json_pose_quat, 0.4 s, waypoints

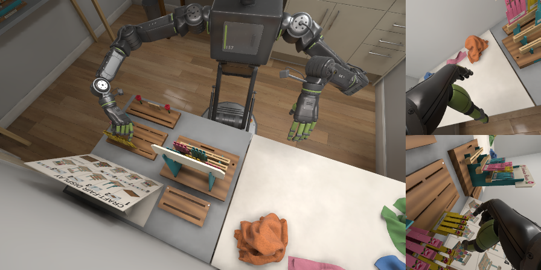R 570 -457 134, 64 -11 -76, 17 98 0, 45, tips 15 6 124, 15 88 125, 6 44 74, -10 41 66, -21 39 60. L 435 249 235, 0 0 -100, -100 0 0, 96, tips 15 12 123, 21 -106 124, 4 -106 125, -13 -107 122, -28 -104 102. Base. Camera 870 13 876, -45 -13 -88, -21 98 -3
{"right": {"position": [0.570, -0.457, 0.134], "rotation": [0.343, 0.082, 0.935, -0.031], "gripper": 0.045, "thumb": [0.015, 0.006, 0.124], "index": [0.015, 0.088, 0.125], "middle": [0.006, 0.044, 0.074], "ring": [-0.010, 0.041, 0.066], "little": [-0.021, 0.039, 0.060]}, "left": {"position": [0.435, 0.249, 0.235], "rotation": [0.001, 0.707, -0.707, -0.001], "gripper": 0.096, "thumb": [0.015, 0.012, 0.123], "index": [0.021, -0.106, 0.124], "middle": [0.004, -0.106, 0.125], "ring": [-0.013, -0.107, 0.122], "little": [-0.028, -0.104, 0.102]}, "base": [0.000, 0.000, 0.000]}

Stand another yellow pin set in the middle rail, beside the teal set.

{"right": {"position": [0.570, -0.457, 0.107], "rotation": [0.342, 0.080, 0.936, -0.034], "middle": [0.007, 0.044, 0.074]}}
